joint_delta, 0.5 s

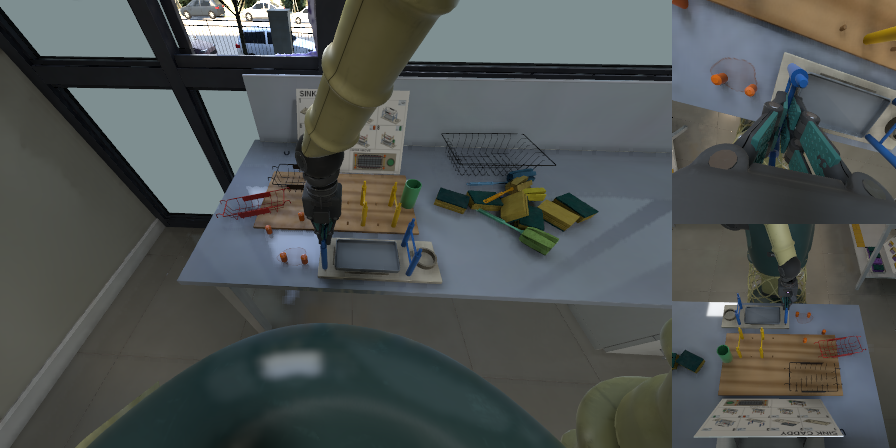R joints 159 -10 38 126 -10 -32 41, 472 98 121, 0 0 -100, 12 -99 0, 5. Torso joints 479. Camera 127 13 574, 64 11 -76, 16 -99 0

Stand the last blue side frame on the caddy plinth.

R489492496502499514500495
